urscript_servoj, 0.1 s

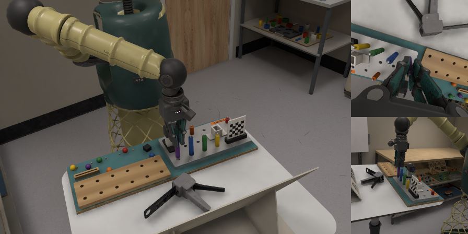R joints 129 13 58 93 -51 -71 48, 728 80 121, 0 0 -100, 23 -97 0, 11. Torso joints 566. Camera 1524 -30 785, -80 11 -59, 18 98 -6
servoj([2.2541, 0.2355, 1.0084, 1.6149, -0.8857, -1.2465, 0.8418])
rq_move(231)
set_torso([0.566])

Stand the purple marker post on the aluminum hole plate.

servoj([2.2486, 0.2335, 1.0002, 1.6215, -0.8906, -1.2326, 0.8448])
rq_move(255)
